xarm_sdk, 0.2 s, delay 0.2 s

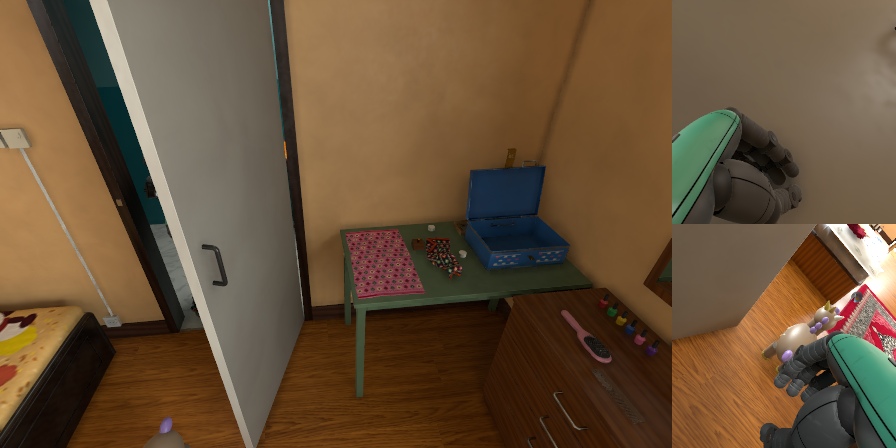R 360 -146 116, 0 1 -100, 99 14 0, 34, tips 15 22 124, 21 72 125, 4 72 125, -12 72 122, -28 75 109. L 713 151 342, 80 43 -42, -38 -20 -91, 6, tips 15 -36 124, 21 -57 126, 4 -58 126, -13 -60 122, -27 -61 110. Base. Camera 1948 254 1080, -81 21 -54, 27 96 -3
right.set_servo_cartesian([360.4, -146.0, 115.9, 179.8, -0.6, 97.9])
right.set_gripper_position(305)
right.move_thumb(15.0, 22.3, 124.5)
right.move_index(21.0, 71.8, 125.5)
right.move_middle(4.1, 71.7, 125.4)
right.move_ring(-12.4, 72.3, 121.7)
right.move_little(-27.7, 74.6, 109.2)
left.set_servo_cartesian([713.4, 151.1, 341.8, -115.1, 0.1, -62.0])
left.set_gripper_position(52)
left.move_thumb(14.7, -36.3, 124.1)
left.move_index(21.0, -56.9, 125.6)
left.move_middle(4.1, -57.7, 125.5)
left.move_ring(-13.1, -59.9, 122.3)
left.move_little(-27.4, -61.0, 109.6)
base.move(0.0, 0.0, 0.0)

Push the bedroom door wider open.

right.set_servo_cartesian([360.4, -145.9, 115.9, 179.8, -0.6, 97.9])
right.set_gripper_position(306)
right.move_thumb(15.1, 22.0, 124.5)
right.move_index(20.9, 71.7, 125.7)
right.move_middle(4.1, 71.6, 125.4)
right.move_ring(-12.5, 72.3, 121.8)
right.move_little(-27.3, 74.8, 109.5)
left.set_servo_cartesian([753.6, 215.9, 342.7, -115.0, 0.2, -58.5])
left.set_gripper_position(55)
left.move_thumb(14.6, -36.3, 124.1)
left.move_index(21.0, -57.0, 125.6)
left.move_middle(4.1, -57.7, 125.7)
left.move_ring(-13.1, -62.8, 124.0)
left.move_little(-27.1, -60.5, 109.6)
base.move(-0.1, 0.0, 0.0)
